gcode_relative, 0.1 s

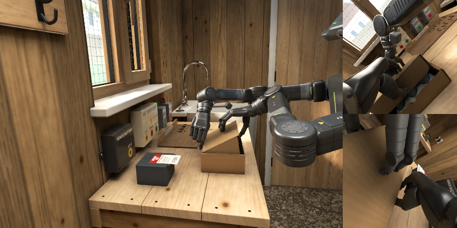R 632 22 864, 17 0 -99, -2 100 0, 13, tips 15 27 124, 15 67 126, 6 43 74, -10 40 66, -21 39 60. L 508 15 920, 36 1 -93, -91 24 -34, 53, tips 14 -14 124, 21 -82 125, 4 -81 125, -12 -82 122, -27 -84 109. Base. Camera 512 968 1209, 24 -95 -21, -97 -24 -5

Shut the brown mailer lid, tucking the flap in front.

T1 G91 G1 X0.3 Y0.1 Z-0.3 A0.0 B0.0 C0.0 S13.2
T2 G91 G1 X-2.5 Y-0.3 Z-2.5 A0.3 B-2.0 C-0.1 S37.6
